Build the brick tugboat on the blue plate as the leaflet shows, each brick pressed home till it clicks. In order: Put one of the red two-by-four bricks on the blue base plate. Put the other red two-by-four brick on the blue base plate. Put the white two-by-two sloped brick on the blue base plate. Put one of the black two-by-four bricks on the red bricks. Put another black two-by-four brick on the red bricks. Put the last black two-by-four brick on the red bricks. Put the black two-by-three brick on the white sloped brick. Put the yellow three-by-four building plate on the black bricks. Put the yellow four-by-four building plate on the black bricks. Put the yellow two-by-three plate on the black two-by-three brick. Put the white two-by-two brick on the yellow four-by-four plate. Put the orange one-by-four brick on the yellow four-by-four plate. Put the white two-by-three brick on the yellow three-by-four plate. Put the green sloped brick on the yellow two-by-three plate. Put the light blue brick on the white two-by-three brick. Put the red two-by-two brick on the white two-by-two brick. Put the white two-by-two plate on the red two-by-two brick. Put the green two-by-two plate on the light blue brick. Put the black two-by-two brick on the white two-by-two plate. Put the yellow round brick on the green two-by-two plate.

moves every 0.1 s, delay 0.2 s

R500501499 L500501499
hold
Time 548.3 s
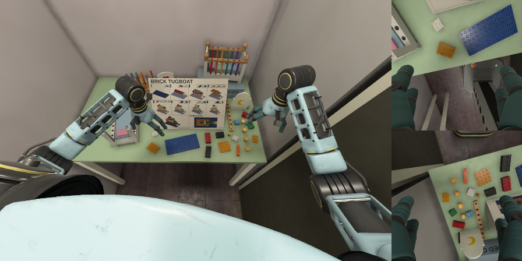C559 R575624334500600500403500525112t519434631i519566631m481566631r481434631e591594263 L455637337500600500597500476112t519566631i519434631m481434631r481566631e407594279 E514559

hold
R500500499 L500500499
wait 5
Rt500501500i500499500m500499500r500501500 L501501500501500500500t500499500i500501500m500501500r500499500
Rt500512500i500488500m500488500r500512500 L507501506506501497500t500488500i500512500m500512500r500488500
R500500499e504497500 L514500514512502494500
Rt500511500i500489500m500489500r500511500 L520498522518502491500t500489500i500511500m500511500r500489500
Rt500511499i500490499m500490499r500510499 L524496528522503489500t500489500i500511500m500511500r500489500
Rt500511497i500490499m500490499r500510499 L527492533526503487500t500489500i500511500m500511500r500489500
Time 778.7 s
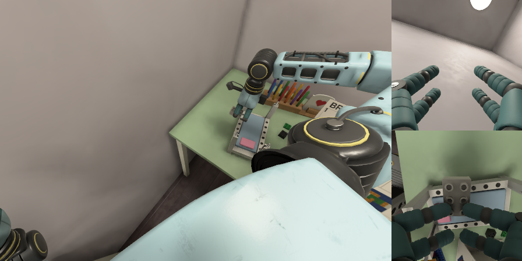C557 R553618345501600500551500586012t519486610i519514609m481511607r481489608e612541302 L427540252515405527581527552046t519531631i519468631m481469631r481531631e463610178 E466557

hold
hold
hold
hold
hold
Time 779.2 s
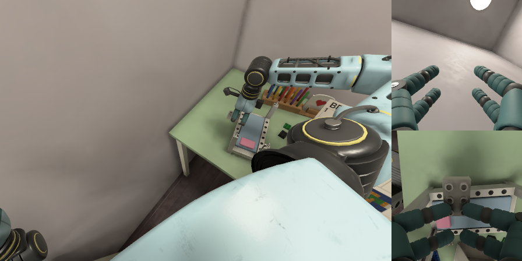C557 R552622344500600500547500588012t519486610i519514609m481511607r481489608e611542303 L427540252515405527581527552046t519531631i519469631m481469631r481531631e463610178 E466557

R501501500
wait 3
B500500499
B498498494
B495496484
B491493471
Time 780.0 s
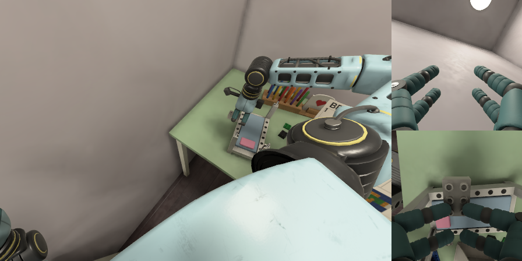C557 R552622344500600500547500588012t519486610i519514609m481511607r481489608e611542303 L427540252515405527581527552046t519531631i519468631m481469631r481531631e463610178 E466557

B487490459
B483487449
B480485440
B477483432
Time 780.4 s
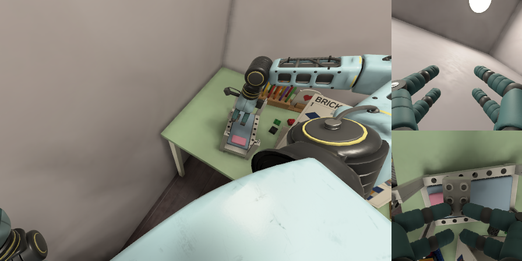C557 R552622344500600500547500588012t519486610i519514609m481511608r481489608e612542303 L427540252515405527581527552046t519531631i519468631m481469631r481531631e463610177 E466557

B475482425
B474482421
B474481419
B474481420
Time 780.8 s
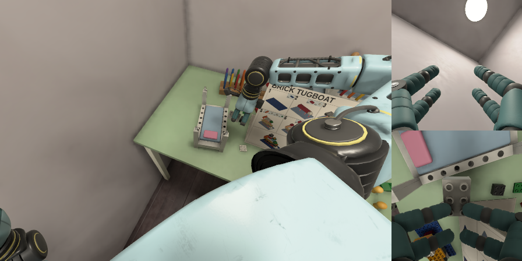C557 R552622344500600500547500588012t519486610i519514609m481511607r481489608e615542299 L427540252515405527581527552046t519531631i519468631m481469631r481531631e463610178 E466557

R499500499 B474481422
B475482425
B477484430
B480485437
